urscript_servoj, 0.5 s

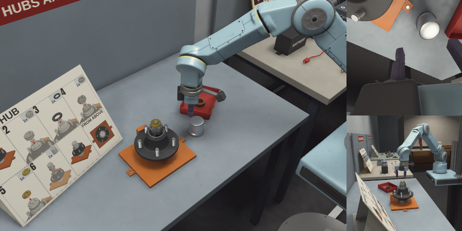R joints -37 44 9 83 -24 63 -17, 495 400 1015, -1 0 -100, 74 -67 -1, 65. Torso joints 592. Base. Camera -83 948 1755, 56 -46 -69, -64 -77 0
servoj([-0.6483, 0.7720, 0.1551, 1.4418, -0.4273, 1.1069, -0.3019])
rq_move(25)
set_torso([0.592])
set_base([0.000, 0.000, 0.0000])

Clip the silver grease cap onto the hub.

servoj([-0.5878, 0.7952, 0.1491, 1.6307, -0.3802, 0.8584, -0.2541])
